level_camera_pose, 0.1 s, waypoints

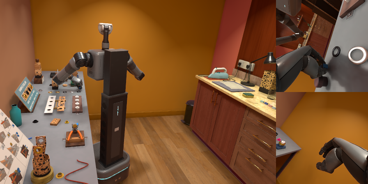R -293 500 2434, -32 82 48, -44 -58 69, 26, tips 16 25 124, 25 68 124, 6 68 124, -13 40 66. L -562 781 2122, 27 88 38, -95 18 26, 1, tips 16 -34 123, 25 -58 125, 6 -44 67, -13 -41 60. Base. Camera 809, 3 34 94, 100 -9 0
R427625858468582548456442569026t500500500i500500500m500500500r500500500 L360695780527588538405518526001t500500500i500500500m500500500r500500500 B500500500

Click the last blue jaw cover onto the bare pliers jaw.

R427625858468582547455443569026i500499500r500500499 L360689780527588538405517527000t502495499i500506498
